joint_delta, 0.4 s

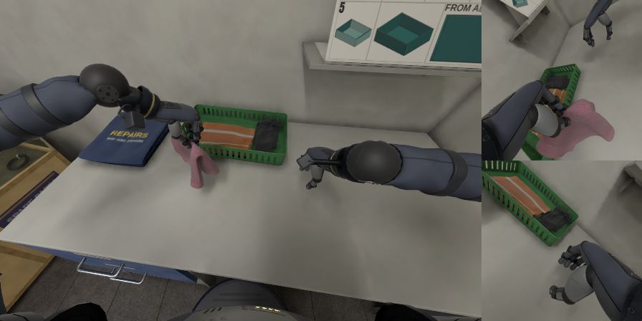R joints 89 65 -91 142 50 -78 82, 426 -193 511, 3 5 -100, 100 0 3, 47, tips 15 15 124, 21 78 125, 4 78 125, -12 79 122, -28 80 109. L joints 95 59 -85 116 98 -55 0, 487 132 589, 4 -9 -100, -52 85 -10, 3, tips 15 -31 124, 21 -49 125, 4 -50 126, -13 -48 122, -27 -49 110. Torso joints 629. Base. Head 0 49. Camera 128 0 920, 66 0 -75, 0 -100 0

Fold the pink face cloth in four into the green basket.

R502500501500503500499499t500500500i500500501m500499500r500499500l500499501 L502500499503486504517497t506460481i498523488m501513493r500501500l500499500 B500500500
